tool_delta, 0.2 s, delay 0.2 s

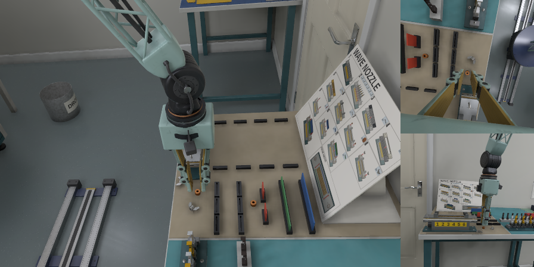R -73 714 589, 0 100 0, -100 0 5, 24. Camera 766, -6 67 74, 100 9 0

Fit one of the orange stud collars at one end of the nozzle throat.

R500500511500500500500
